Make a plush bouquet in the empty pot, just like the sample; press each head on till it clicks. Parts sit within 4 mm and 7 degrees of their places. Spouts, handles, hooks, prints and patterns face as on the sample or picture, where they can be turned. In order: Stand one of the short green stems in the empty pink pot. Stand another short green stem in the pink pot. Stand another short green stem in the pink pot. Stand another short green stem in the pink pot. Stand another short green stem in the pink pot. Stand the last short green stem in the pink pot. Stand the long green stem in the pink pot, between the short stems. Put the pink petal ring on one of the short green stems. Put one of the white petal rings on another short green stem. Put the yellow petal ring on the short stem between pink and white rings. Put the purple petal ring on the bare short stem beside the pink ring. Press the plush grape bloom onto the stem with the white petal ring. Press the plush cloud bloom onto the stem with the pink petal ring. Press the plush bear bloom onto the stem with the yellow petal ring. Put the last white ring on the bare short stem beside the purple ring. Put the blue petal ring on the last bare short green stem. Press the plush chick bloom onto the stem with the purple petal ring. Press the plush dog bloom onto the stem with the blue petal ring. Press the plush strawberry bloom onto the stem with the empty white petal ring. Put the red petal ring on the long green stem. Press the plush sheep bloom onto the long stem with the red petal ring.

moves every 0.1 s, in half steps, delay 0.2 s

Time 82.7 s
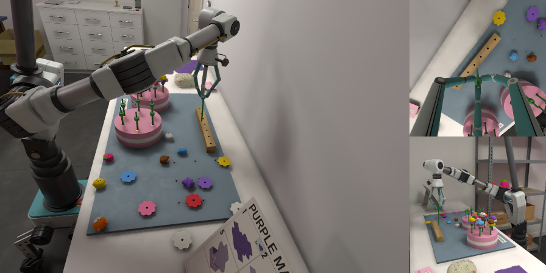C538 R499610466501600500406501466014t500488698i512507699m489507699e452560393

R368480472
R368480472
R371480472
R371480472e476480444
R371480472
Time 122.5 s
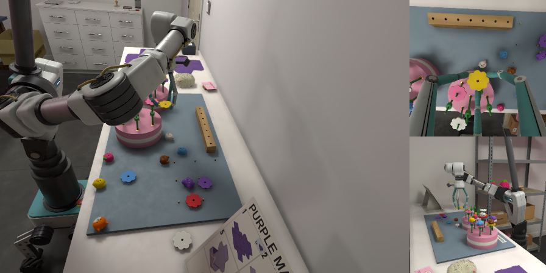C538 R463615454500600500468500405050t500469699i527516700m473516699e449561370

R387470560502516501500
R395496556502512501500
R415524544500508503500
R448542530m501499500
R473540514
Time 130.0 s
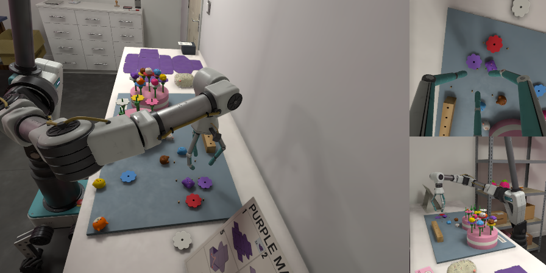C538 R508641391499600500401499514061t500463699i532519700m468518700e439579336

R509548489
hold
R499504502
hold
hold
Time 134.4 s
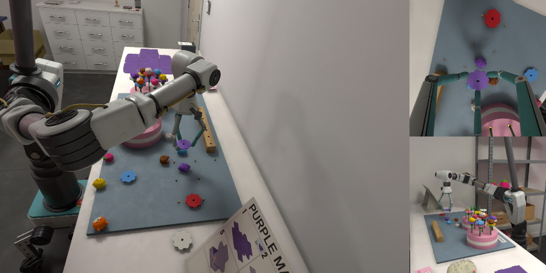C538 R486630415501600500400501494050t500469700i527516699m473515699e439570341

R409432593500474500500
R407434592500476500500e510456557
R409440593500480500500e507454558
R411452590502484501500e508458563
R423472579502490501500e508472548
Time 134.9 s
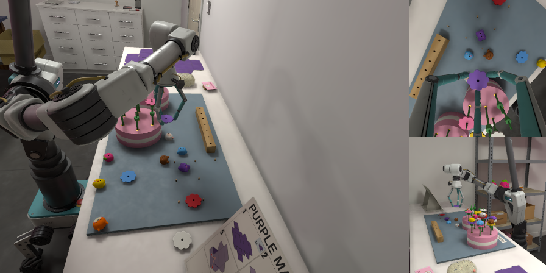C538 R466616436501600499404501473050t500469700i527516699m473515699e441561352

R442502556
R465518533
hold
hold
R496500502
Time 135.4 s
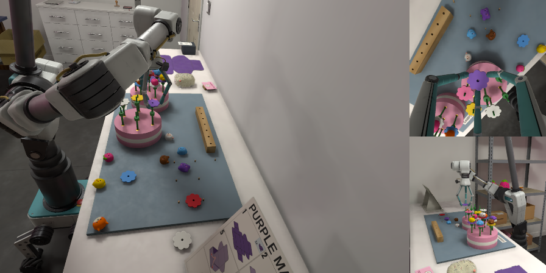C538 R455615447500600500405500469050t500469700i527516699m473515699e443557360

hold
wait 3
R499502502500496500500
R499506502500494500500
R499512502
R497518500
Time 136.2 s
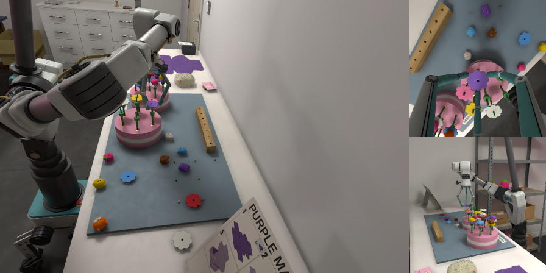C538 R455615447500600500405500468050t500469700i527516699m473515699e443557360

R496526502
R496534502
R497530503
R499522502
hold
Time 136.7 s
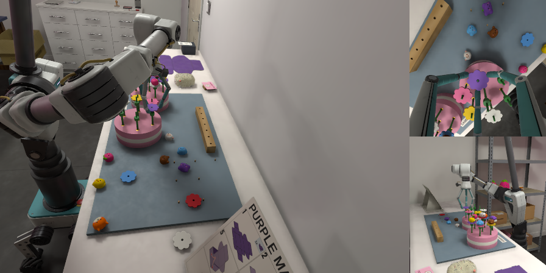C538 R455621447500600500406500467050t500469700i527516699m473515699e445560359

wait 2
Ri499499500m501500500
hold
Rt500499500i501500500m499500500
Rt500498500i501501500m499501500
Rt500497500i502501500m498501500
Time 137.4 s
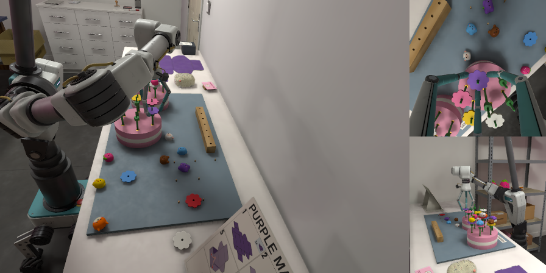C538 R455623447500600500406500467052t500467700i528516699m473516699e445561359

Rt500497500i502502500m497502500
Rt500496500i503502500m496502500
hold
Ri502501500m498501500
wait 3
R496494502
R497474500
R501452498
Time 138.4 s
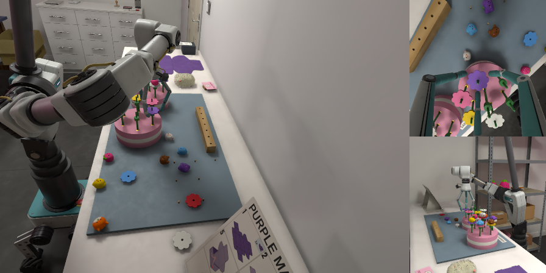C538 R455623447500600500406500467061t500463700i532519699m468518699e445561359

R519438477
R538444453498504499500e481494466
R561478428500508500500e482514446
R571516416500510500500e484530438
R575548411499512502500
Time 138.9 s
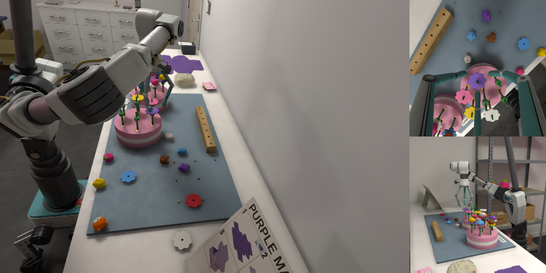C538 R462614439500600500405500469061t500463700i532519699m468518699e442559355

R575564411498512499500
R573566413498514499500
R572566414498514499500
R573566413498512499500
R572570414498512499500
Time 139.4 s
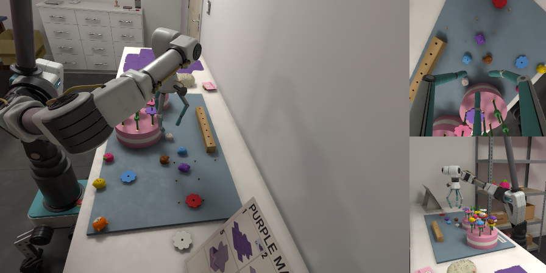C538 R476626422500600500403500477061t500463700i532519699m468518699e439569342

R568576419498510499500e489546460
R561580425e488542464
R545576444498504499500
R529566464
R513544484
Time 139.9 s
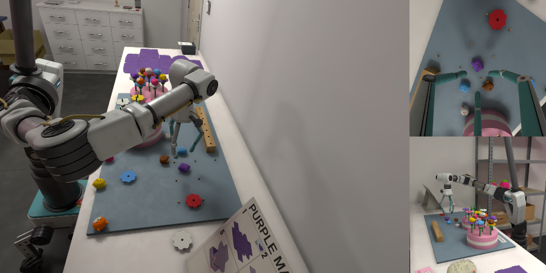C538 R490642405499600500401499483061t500463700i532519699m468518699e437578334

hold
hold
hold
hold
hold
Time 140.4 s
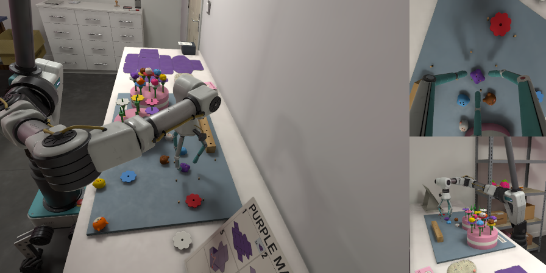C538 R492648403500600499401500484061t500463700i532519699m468518699e437580333

hold
R496506502500502500500
R497516500
R497528500500504500500
R499532502
R497528503
R497520503
